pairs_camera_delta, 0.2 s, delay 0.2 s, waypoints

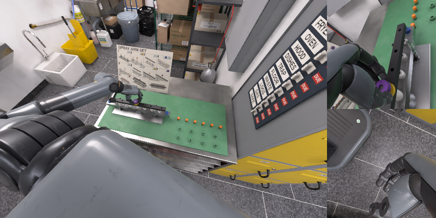R 272 725 625, -40 90 16, 31 -3 95, 32, tips 17 23 124, 26 71 125, 6 71 124, -15 71 121. L -170 -49 728, 0 53 85, -91 35 -22, 21, tips 17 -26 124, 25 -63 124, 6 -64 125, -13 -41 57. Base. Head 31 57. Camera 1618, 0 -54 -84

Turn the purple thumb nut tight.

R: position x=+0 y=-1 z=+0 rotation rx=+0.0 ry=+0.0 rz=-0.4 grip=-1 thumb thumb_x=+0 thumb_y=+0 thumb_z=+0 index index_x=+0 index_y=+0 index_z=-1 middle middle_x=+0 middle_y=+0 middle_z=+0 ring ring_x=+0 ring_y=+0 ring_z=+0 | L: position x=+1 y=-1 z=+1 rotation rx=+0.2 ry=+25.6 rz=+39.5 grip=-14 thumb thumb_x=+2 thumb_y=-23 thumb_z=-7 index index_x=-1 index_y=+7 index_z=-2 middle middle_x=+0 middle_y=+11 middle_z=-4 ring ring_x=+0 ring_y=-1 ring_z=-1
